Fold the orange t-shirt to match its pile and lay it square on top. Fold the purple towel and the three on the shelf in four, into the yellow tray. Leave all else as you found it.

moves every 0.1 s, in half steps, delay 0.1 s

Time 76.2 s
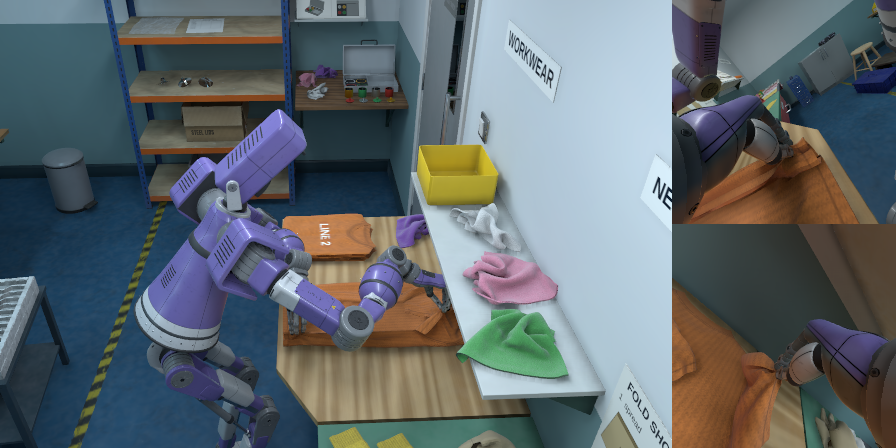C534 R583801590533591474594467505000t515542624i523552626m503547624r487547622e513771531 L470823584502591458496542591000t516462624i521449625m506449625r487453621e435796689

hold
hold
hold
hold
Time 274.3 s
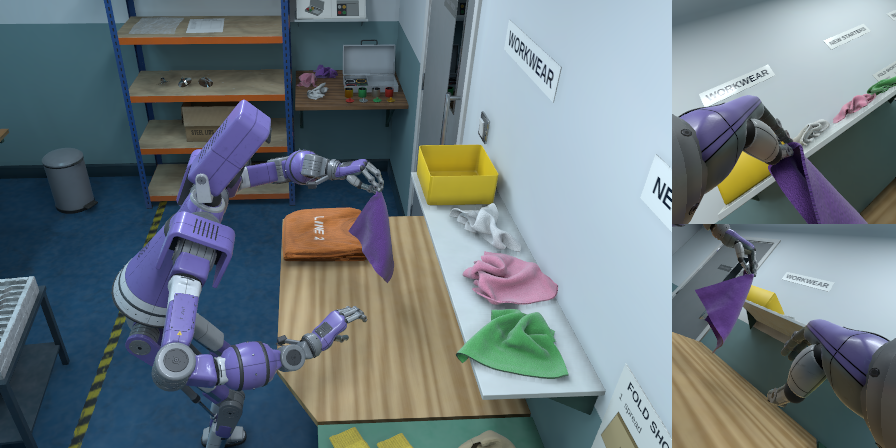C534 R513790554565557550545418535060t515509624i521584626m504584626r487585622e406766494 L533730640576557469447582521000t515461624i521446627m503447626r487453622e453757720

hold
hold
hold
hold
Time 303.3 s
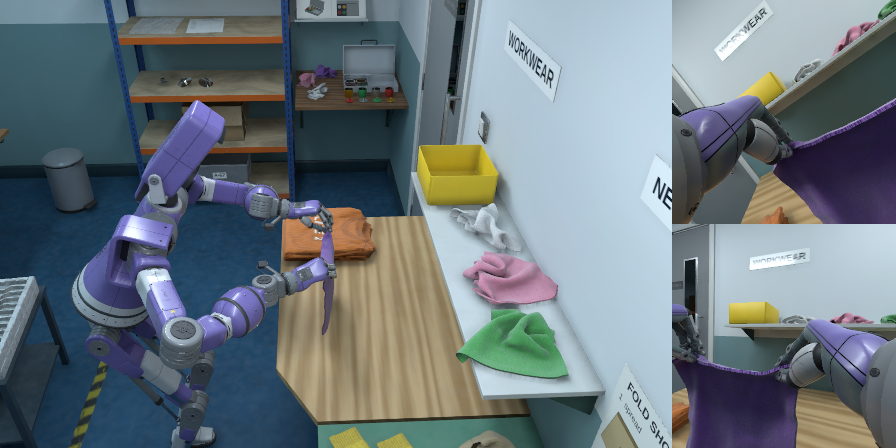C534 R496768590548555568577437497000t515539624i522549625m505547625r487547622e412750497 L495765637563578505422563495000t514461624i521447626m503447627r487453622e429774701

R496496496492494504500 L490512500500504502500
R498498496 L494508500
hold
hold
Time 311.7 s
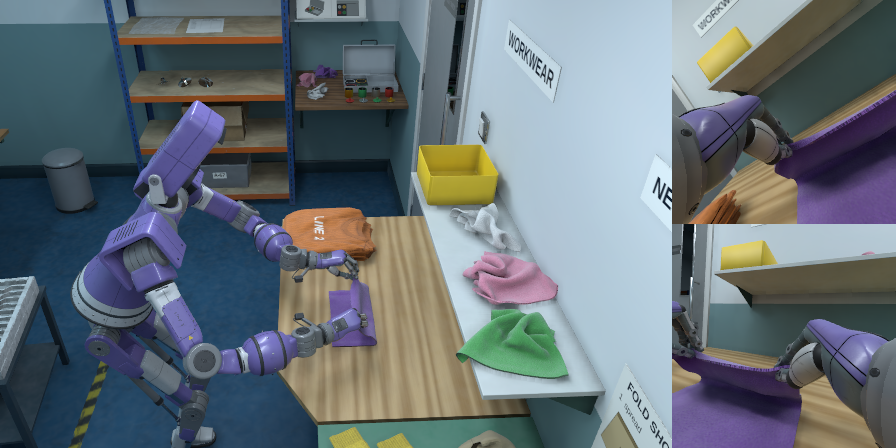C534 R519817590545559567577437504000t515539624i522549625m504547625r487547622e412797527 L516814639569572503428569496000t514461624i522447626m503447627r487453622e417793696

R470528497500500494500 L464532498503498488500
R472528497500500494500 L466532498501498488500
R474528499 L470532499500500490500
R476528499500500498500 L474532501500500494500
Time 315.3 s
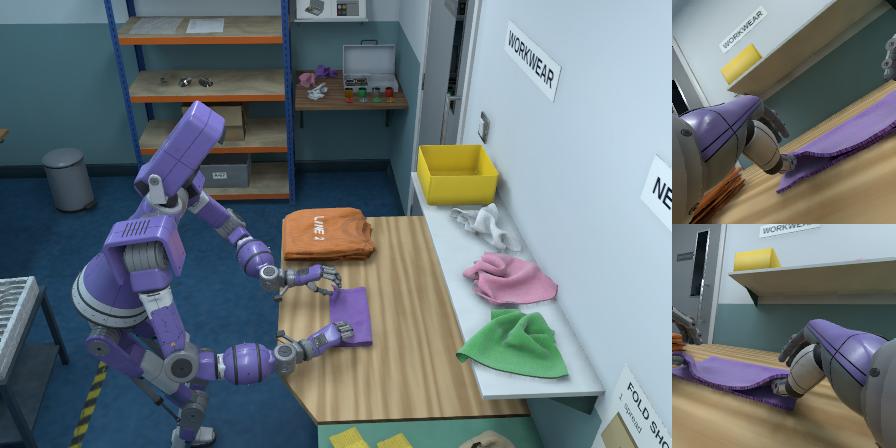C534 R506830588549556567573432504031t515524624i521570625m504570626r488570622e395811539 L501827638579562504438579497031t515476624i521430625m504431625r487430622e404802697

R496500492 L492500500
R496498492 L492500500
R494498492 L492500500
R492500490 L490500500
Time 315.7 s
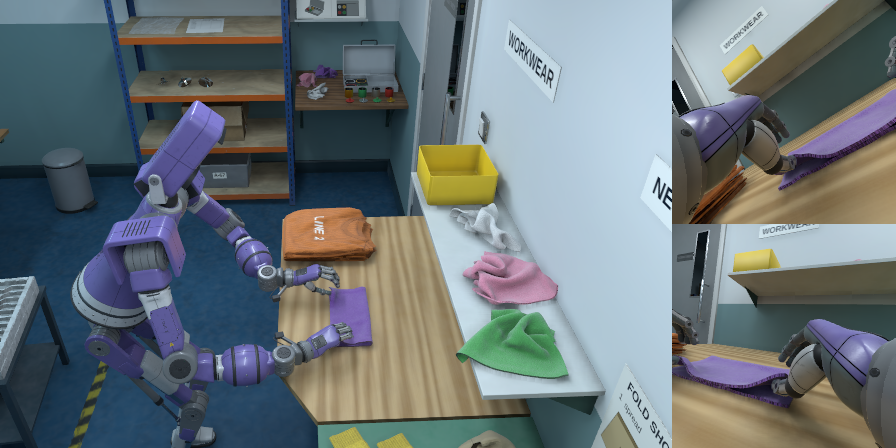C534 R505829587549556567573432504031t515524624i521570625m504570626r488570622e394811538 L499827638579562504438579497031t515476624i521430625m504431625r487430622e403802697

R492500490 L490500502
R492500490 L490500502
R490498490 L488500501
R490498490 L488502503
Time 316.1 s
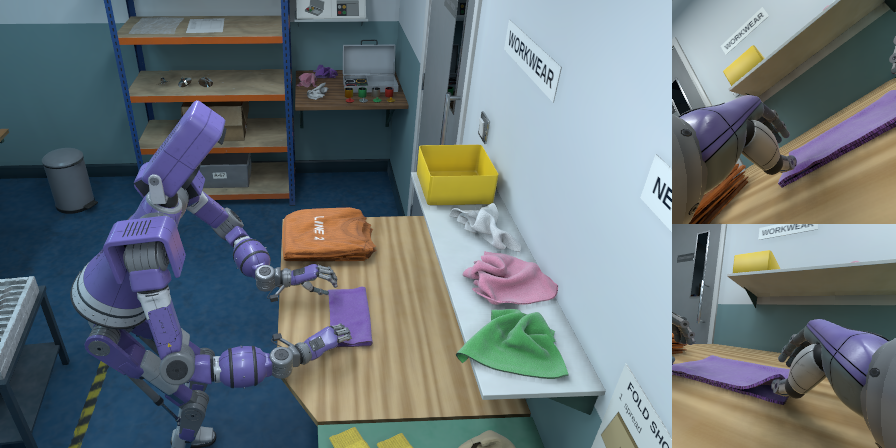C534 R504829585549556567573432504031t515524624i521570625m504570626r488570622e392811537 L497827639579562504438579497031t515476624i521430625m504431625r487430622e402802698

R488498489 L486502505e498496508
R488500489 L486500505
R486498489500498500500 L486498503
R488494491496494502500 L486498505500500502500
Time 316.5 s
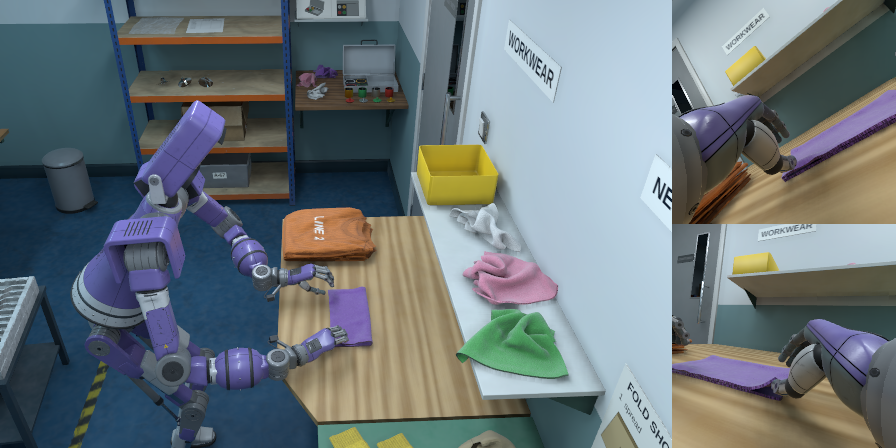C534 R501829582549556567573432503031t515524624i521570625m504570626r488570622e389810535 L494827639579562504439579497031t515476624i521430625m504431625r487430622e401801700

R486490491492488504500 L486492509500500504500
R484482491486480505500 L481480515500500506500
R482472491482474507500 L479468521500500508500
R482462491480470507500e534436421 L479456527500500510500
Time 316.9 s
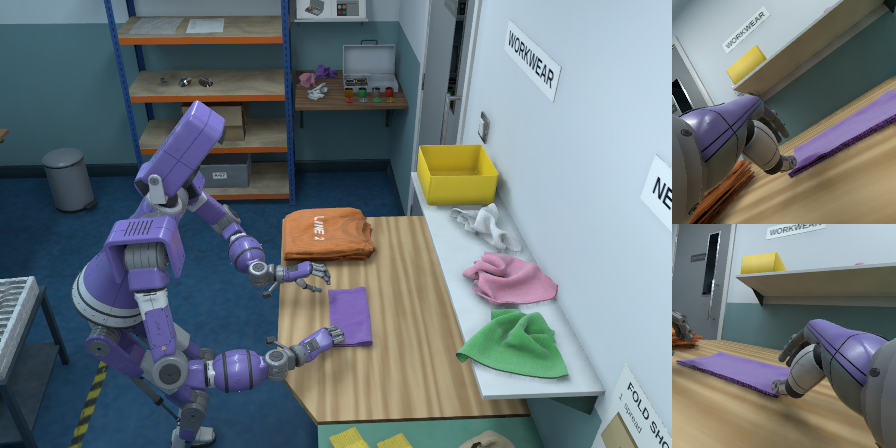C534 R498827581542561567574434513031t515524624i521570625m504570626r488570622e390806527 L490825641577564504437577497031t515476624i521430625m504431625r487430622e399800703

R482458491480470507500 L481450529500500510500
R482460493480470507500 L484448533500500508500
R482464495478470507500 L488454533500500510500
R484470499478472505500 L495462532502502510500e504460540
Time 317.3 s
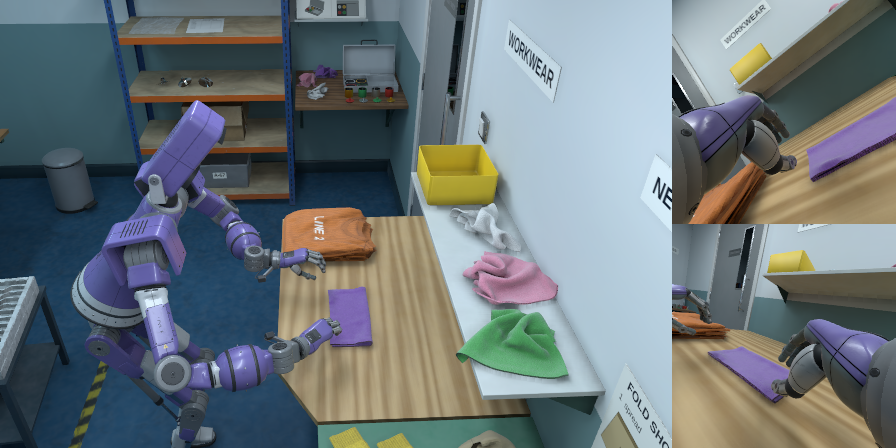C534 R494820579525572564571441538031t515524624i521570625m504570626r488570622e397794513 L486816647573569503432573496031t515476624i521430625m504431625r487430622e397795711

R486474503478474501500 L499468528501506512500e506456540
R485478511476474497500 L501470530501510512500
R485478515476474497500 L501472528501510514500
R485480519478474497500 L501472528501510512500
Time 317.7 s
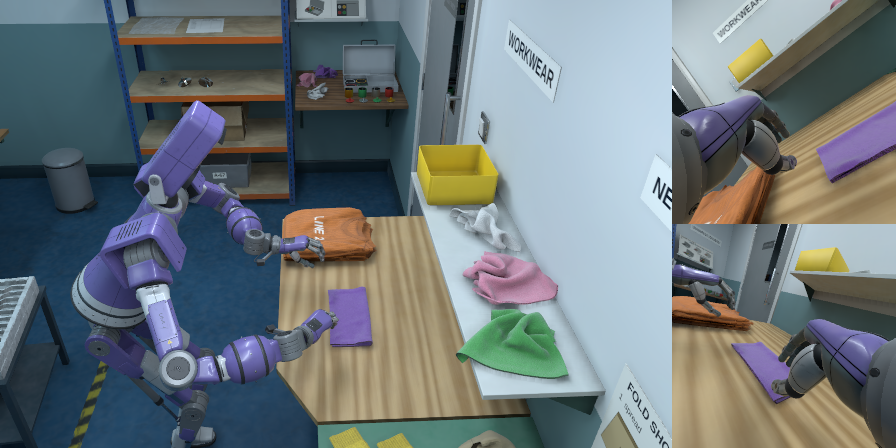C534 R490815579513583555563450560031t515524624i521570625m504570626r488570622e403785508 L485809654567574501426567500031t515476624i521430625m504431625r487430622e397786719

R487482521478476497500 L501474526499510512500
R487484525478476497500 L501474528499508512500
R487484527478478497500 L501478526501508512500
R489486530480478497500 L501482524501508512500
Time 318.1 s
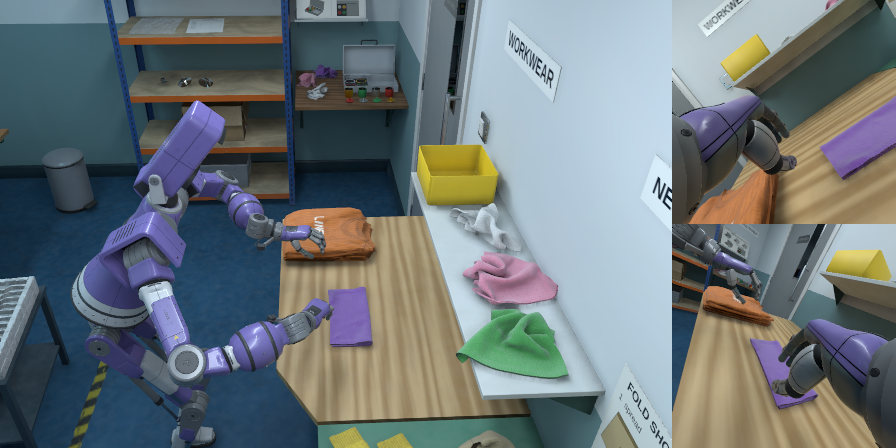C534 R487811583506590542549460578031t515524624i521570625m504570626r488570622e409781509 L485803659560580497420560505031t515476624i521430625m504431625r487430622e396777726

R491486532480478497500 L501480524501508512500
R490488536482480497500 L501482524500508510500
R488490535482482497500 L501484522500508510500
R490492534484482497500 L501488522502508510500
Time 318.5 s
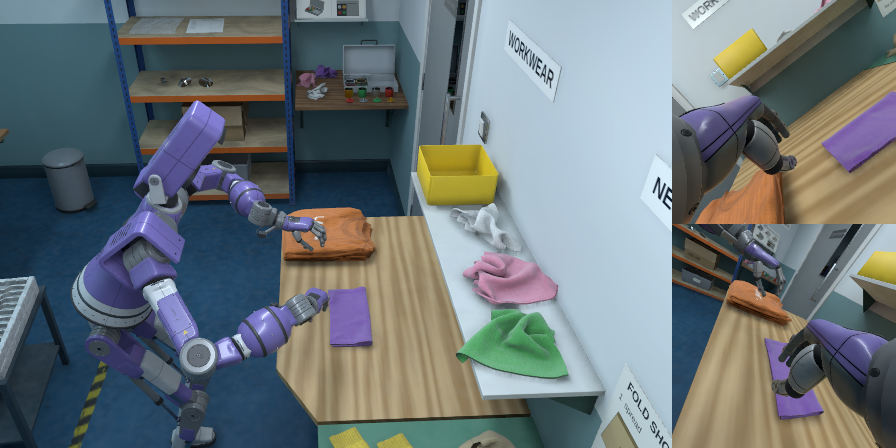C534 R484809589503595530536471589031t515524624i521570625m504570626r488570622e417779512 L485800664553585495416553510031t515476624i521430625m504431625r487430622e395768731

R490492534484482497500 L499488520502506510500
R493494532486484499500 L499490518500506508500
R493496530486486499500 L501492516500506506500
R493498530488486497500 L501494516500504506500
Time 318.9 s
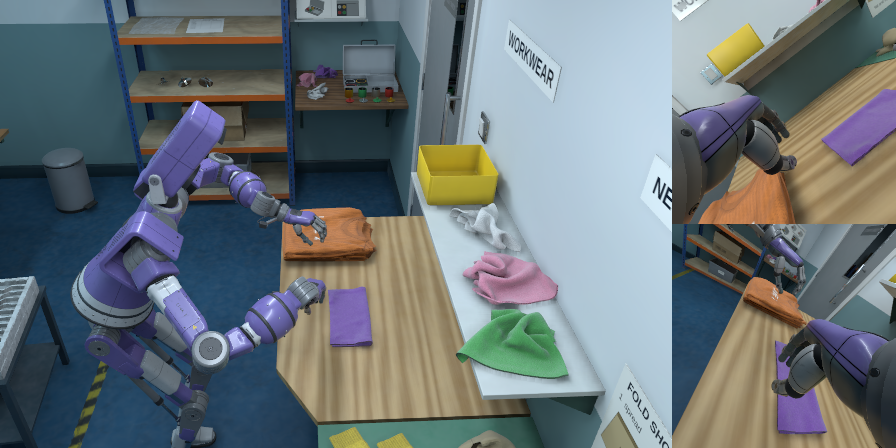C534 R482807596501598519524481595031t515524624i521570625m504570626r488570622e423778517 L485797668547588493413547515031t515476624i521430625m504431625r487430622e393762734

R495498528488488497500e525488519 L501494514500504506500
R497498524490490498500 L499494512500504506500
R497498520492490500500 L500496510502504506500
R497500514496494500500 L500498506
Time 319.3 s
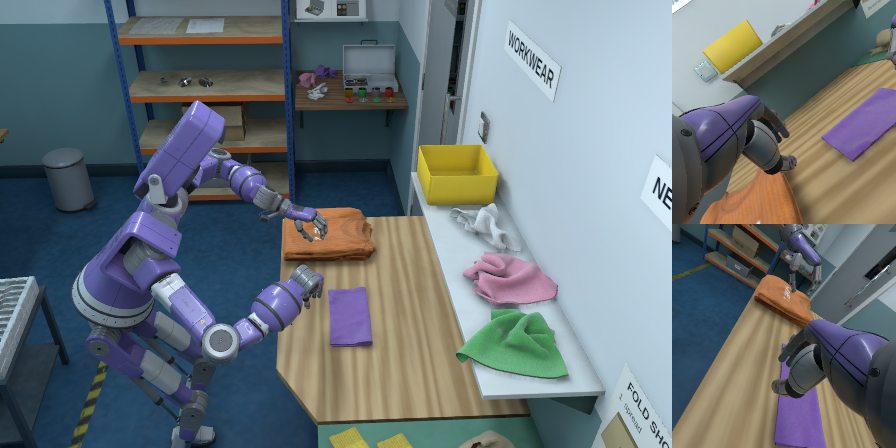C534 R481807601502599510515489598031t515524624i521570625m504570626r488570622e429776521 L485796671543590491412544518031t515476624i521430625m504431625r487430622e391758735

hold
hold
hold
B504500500
B516500500
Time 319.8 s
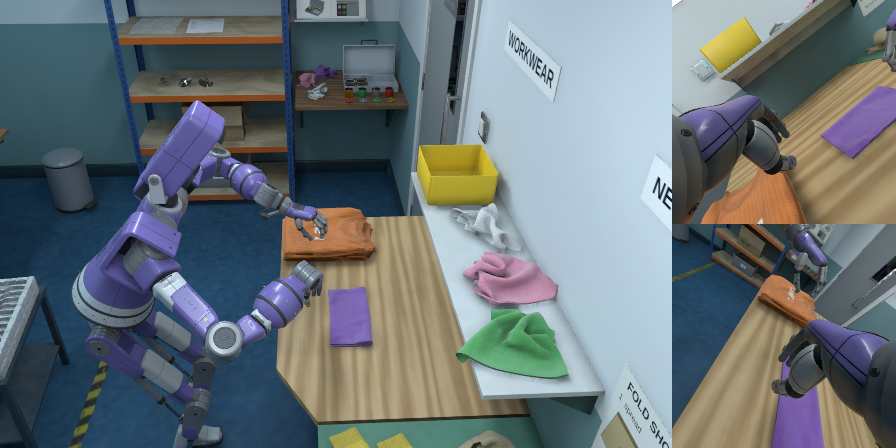C534 R481807603501600509513491599031t515524624i521570625m504570626r488570622e430776523 L485796672541591491411542519031t515476624i521430625m504431625r487430622e391758736

L504500500 B532500501
B547500501
B555500501
R504502500 B556501501
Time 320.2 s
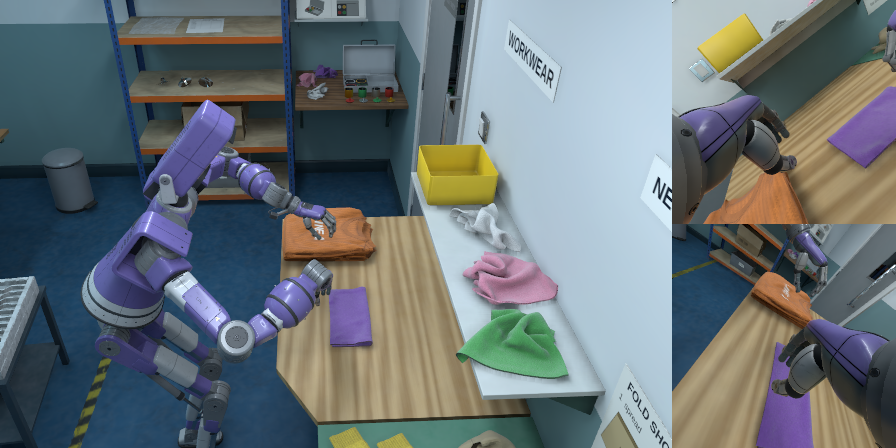C534 R492806603502600509512491599031t515524624i521570625m504570626r488570622e442776523 L495795672542590492411543519031t515476624i521430625m504431625r487430622e402758736

B552501501
B541500501
B526500501
hold
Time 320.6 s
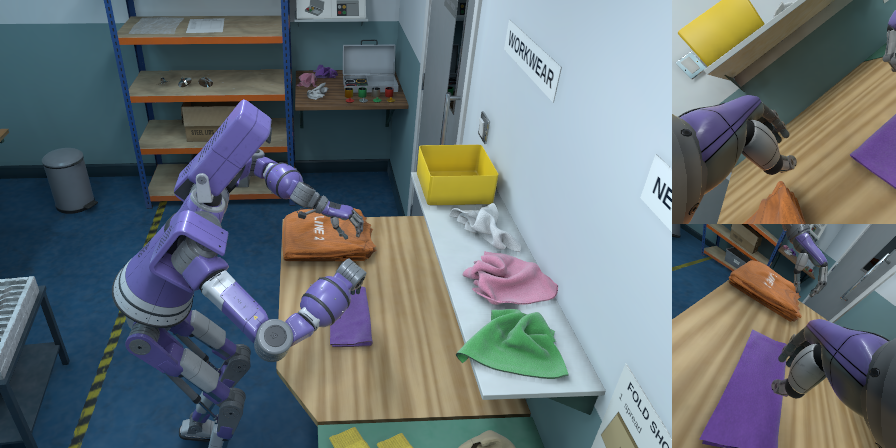C534 R514807605501600509512491599031t515524624i521570625m504570626r488570622e463776525 L518796674541591492411542518031t515476624i521430625m504431625r487430622e423758737

hold
hold
hold
hold
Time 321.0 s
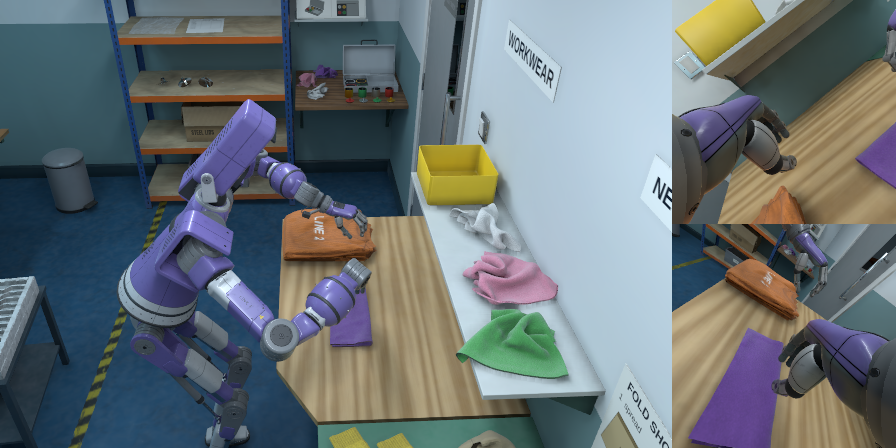C534 R516806605501600509512491599031t515524624i521570625m504570626r488570622e466776525 L519795674542591492411542518031t515476624i521430625m504431625r487430622e426758738

hold
L498500500
hold
hold
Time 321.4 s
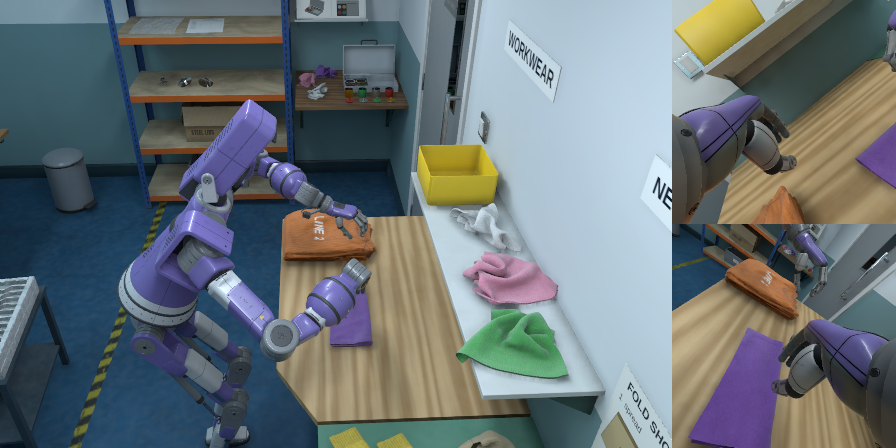C534 R516807605501600509512491599031t515524624i521570625m504570626r488570622e466776525 L519796674541591492411542518031t515476624i521430625m504431625r487430622e425758738

R499502516498498500500t500499500i500501500m500501500r500502500
R496504536496496500500t500495500i500505500m500505500r500505500
R495508552494494500500
R495512562494494502500i500503500
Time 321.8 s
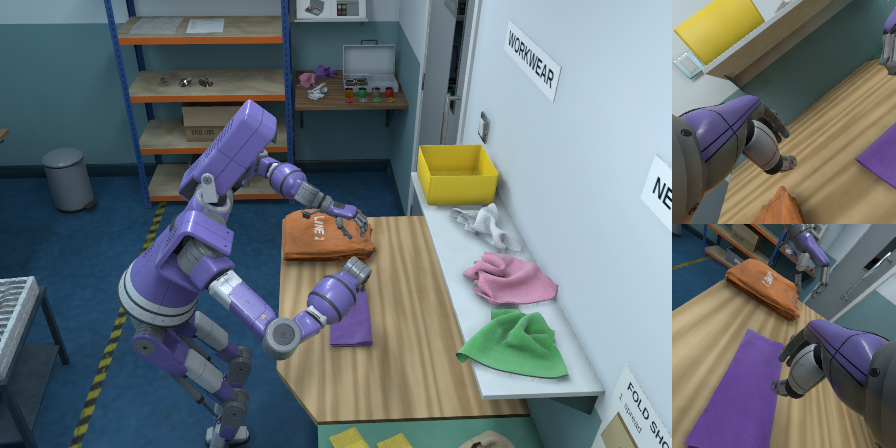C534 R516807607501600508511492599032t515524624i521570625m504570626r488571622e467776528 L519796674541591492411542518031t515476624i521430625m504431625r487430622e426758738

R494518568492492502500
R494524572490492499500
R494530574490492499500
R494534576490490499500
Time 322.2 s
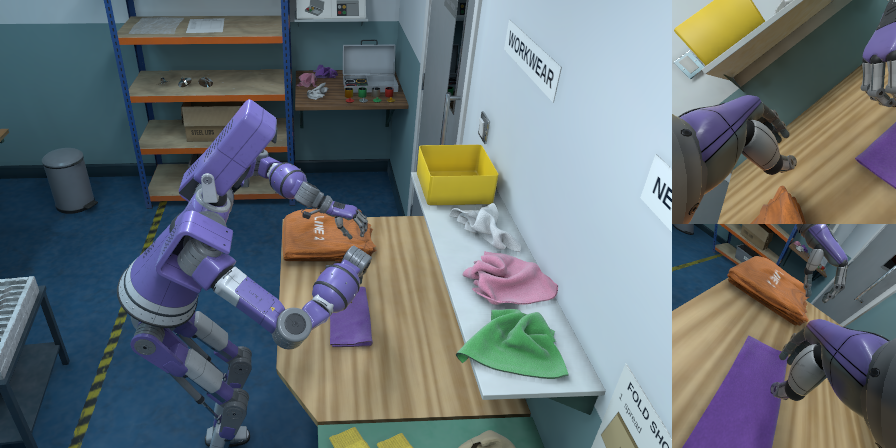C534 R515811622500600502505498600040t515519624i521574625m504575626r488575622e473777539 L519796674541591492411542518031t515476624i521430625m504431625r487430622e426758738

R494538574490490499500
R494544572490490499500
R497548566492492500500
R497552558494494500500
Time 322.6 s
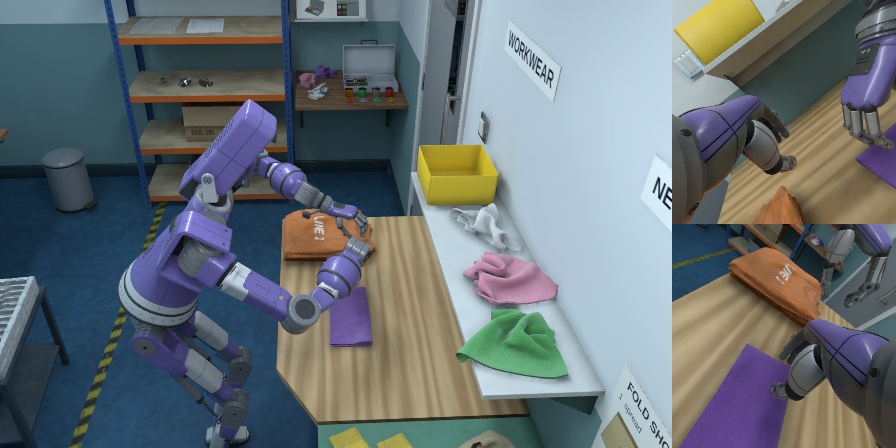C534 R514819637500600494498506600040t515519624i521574625m504575626r488575622e477779555 L519796674541591492411542518031t515476624i521430625m504431625r487430622e426758738

R498554538494496498500
R497554520
R500548506
R500542502500500500500
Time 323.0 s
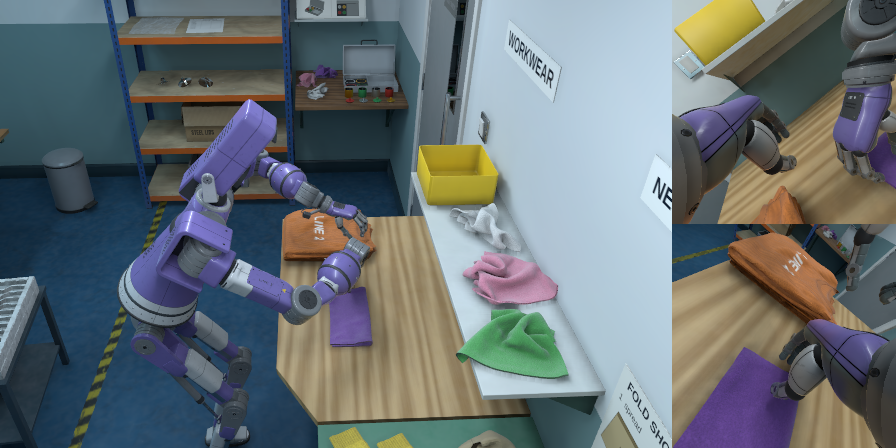C534 R513830646501599490495510599040t515519624i521574625m504575626r488575622e477781565 L519796674541591492411542518031t515476624i521430625m504431625r487430622e426758738

R500522500
R500508500
hold
hold
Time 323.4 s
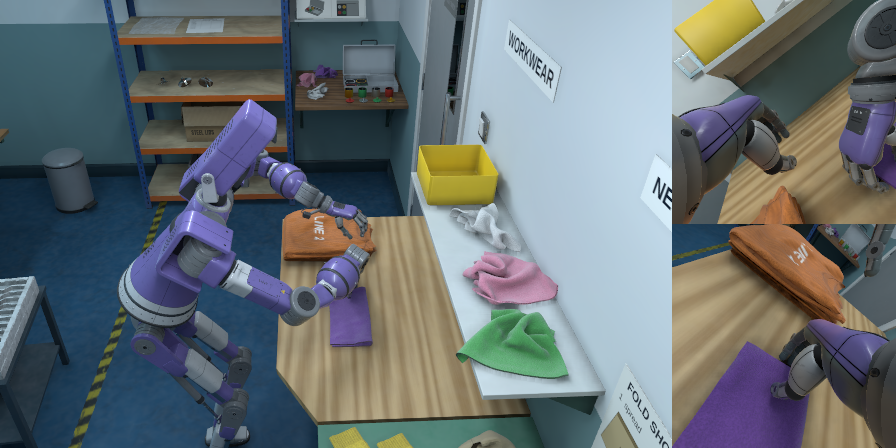C534 R513835646500599490495510599040t515519624i521574625m504575626r488575622e476783566 L519796674541591492411542518031t515476624i521430625m504431625r487430622e426758738

R500502500
hold
R500502500
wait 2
R500502500
R500504500
hold
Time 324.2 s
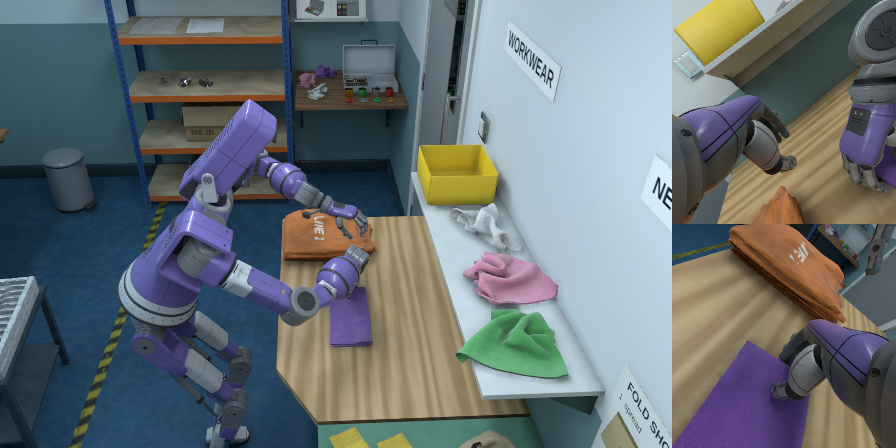C534 R513836646501599490495510599040t515519624i521574625m504575625r488575622e476783566 L519796674541591492411542518031t515476624i521430625m504431625r487430622e426758738

hold
Rt500505500i500495500m500495500r500495500
hold
R500504498t500505500i500495500m500495500r500495500
Rt500504500i500495500m500495500r500495500
Rt500504500i500495500m500495500r500495500
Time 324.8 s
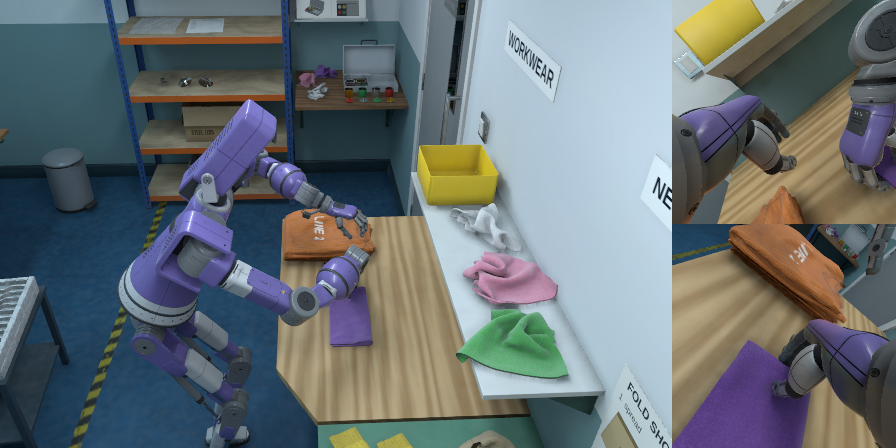C534 R513836646501599490495510599032t515523624i521570625m504570625r488570622e476783566 L519796674541591492411542518031t515476624i521430625m504431625r487430622e426758738

Rt500504500i500495500m500494500r500495500
Rt500505500i500495500m500494500r500494500
Rt500505500i500495500m500494500r500494500
Rt500506500i500494500m500494500r500494500
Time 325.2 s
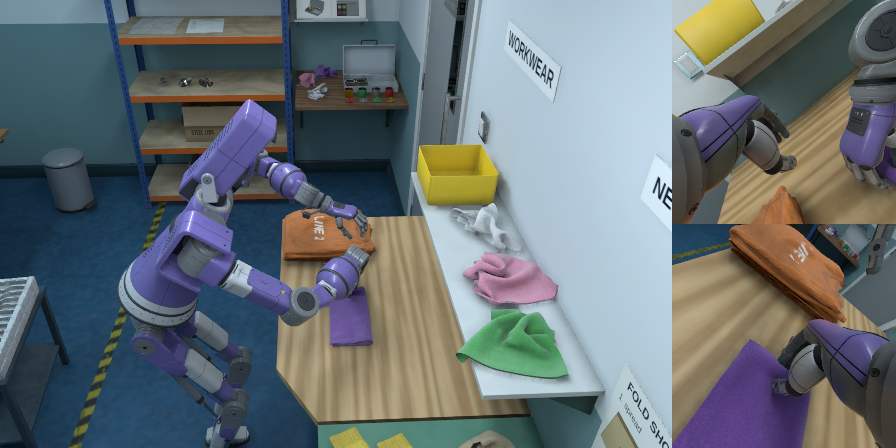C534 R513836646501599490495510599024t515525625i521564626m504563626r488563622e476783566 L519796674541591492411542518031t515476624i521430625m504431625r487430622e426758738

Rt500507500i500494500m500494500r500494500
Rt500507500i500494500m500494500r500494500
Ri500493499m500494499r500494500
Rt500503499i500493499m500493499r500494500
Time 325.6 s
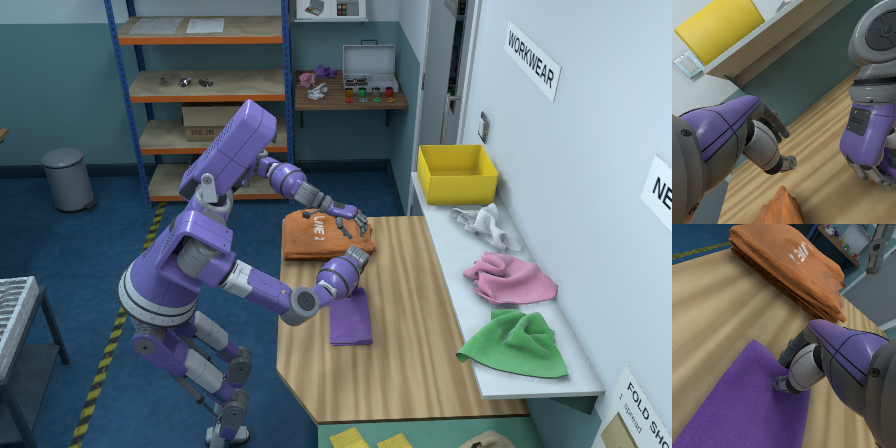C534 R513836646501599489495511599015t515528625i521559626m504557626r488557622e476783566 L519796674541591492411542518031t515476624i521430625m504431625r487430622e426758738

Ri500493499m500493499r500494499
Rm500494500r500495499
Ri500494499m500495499
Rt501513497i499495498m501496498
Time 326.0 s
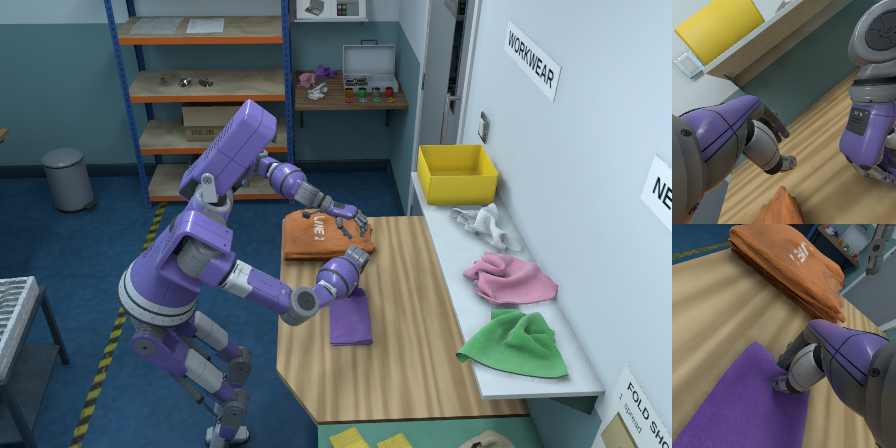C534 R513836646501599490495510599009t515527625i521552626m504550626r488549621e476783566 L519796674541591492411542518031t515476624i521430625m504431625r487430622e426758738

Rt503529490i498487494m501492495
Rt505542481i498480489m501488493
Rt506544478i498477488m501487493
Ri499478488
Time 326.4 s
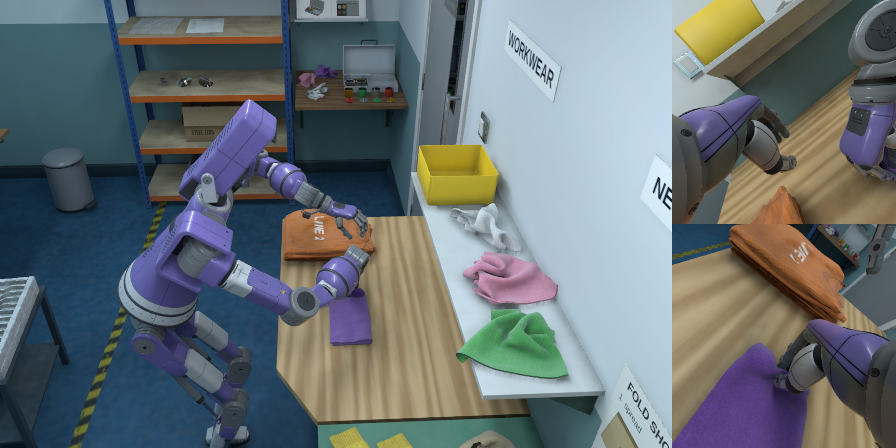C534 R513836646501599489495511599002t515531624i520549625m505548625r488547621e476783566 L519796674541591492411542518031t515476624i521430625m504431625r487430622e426758738

hold
Rt506543477i498477487m500486492
R498506500t506544477
hold
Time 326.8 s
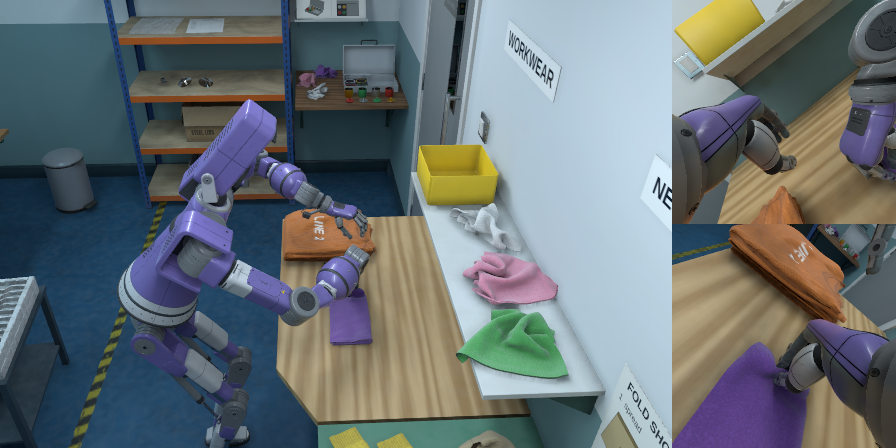C534 R513836646501599490495511599001t515532624i521549625m505548626r488547621e476783566 L519796674541591492411542518031t515476624i521430625m504431625r487430622e426758738

Ri498476487
hold
hold
R500506500
hold
hold
hold
R500508500t506544477
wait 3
R500500498e504494494
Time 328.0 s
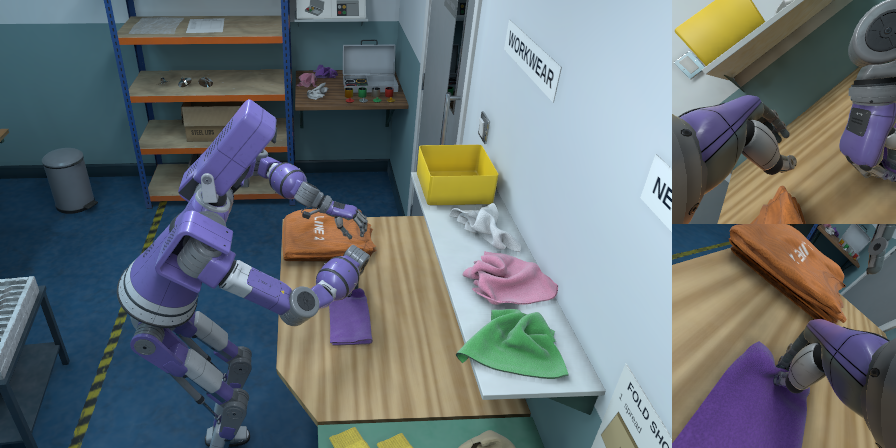C534 R513836646501599490495510599001t515532624i521548625m504548626r488547621e476783566 L519796674541591492411542518031t515476624i521430625m504431625r487430622e426758738

R500490496
R500480494
R500470494
R500466494i497476487
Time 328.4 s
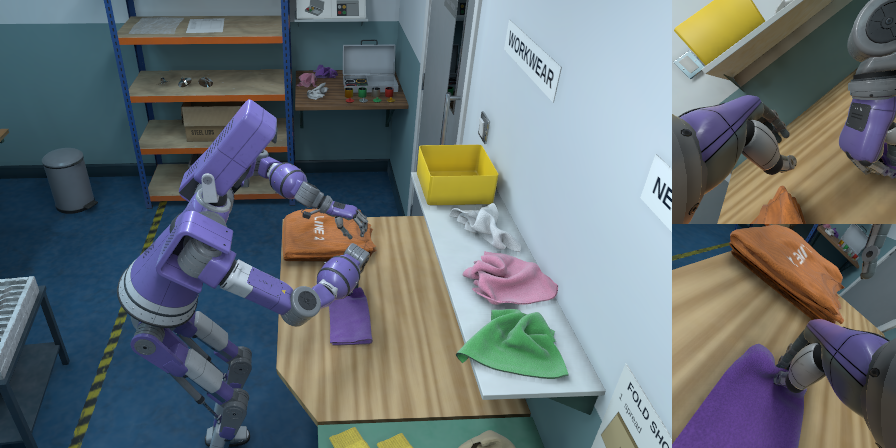C534 R513833645501599490495510599000t515533624i521549625m504548625r488547621e477782565 L520796674541591492411542518031t515476624i521430625m504431625r487430622e426758738

R500466492
R500472494
R500478496
R500488498t505543477
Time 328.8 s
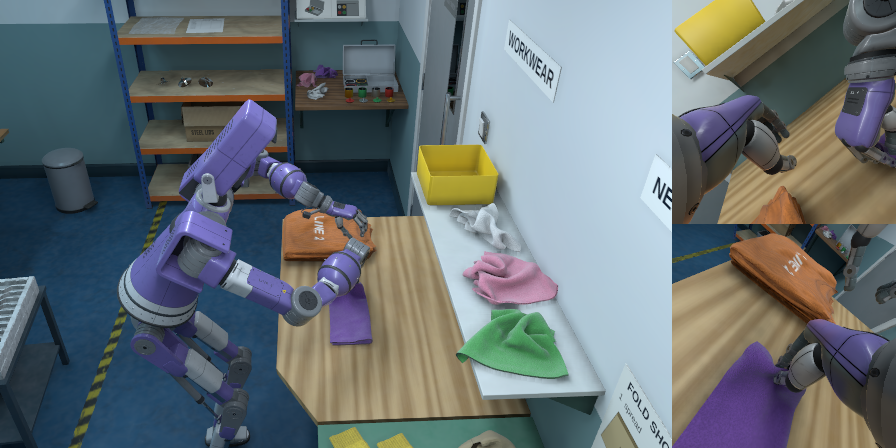C534 R513827643501599490495510599000t516533624i522549625m504547625r488547621e478780563 L519796674541591492411542518031t515476624i521430625m504431625r487430622e426758738

hold
R500500500
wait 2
R500492496504500500500
R501484490508500500500
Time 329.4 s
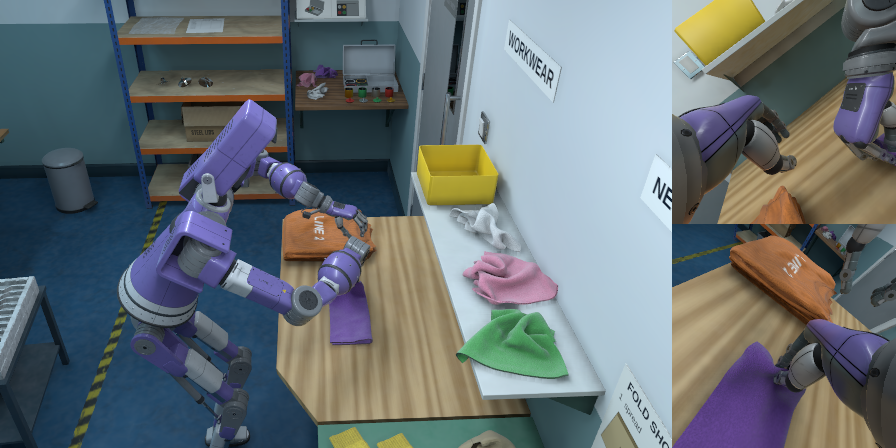C534 R513826643501599490495510599000t516534624i522549625m504547625r488547621e478779562 L519796674541591492411542518031t515476624i521430625m504431625r487430622e426758738

R501478486514500501500
R501476484516500501500
R501474480518500501500
R501474478518500501500i496475486
